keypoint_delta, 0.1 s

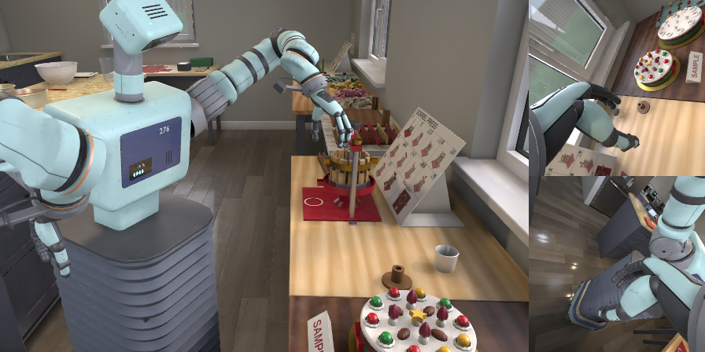R -300 331 495, 0 100 0, -68 0 74, 44, tips 13 11 105, 20 67 106, 6 68 106. L 145 301 934, 0 100 0, -76 0 65, 58, tips 13 -4 104, 20 -75 105, 6 -75 105. Base. Camera 629, -1 39 92, 100 2 0

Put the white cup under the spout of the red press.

R500500500503500497497500504t500500500i500500500m500500500 L518499497489499507511499492t500508500i500492500m500492500 B500500500
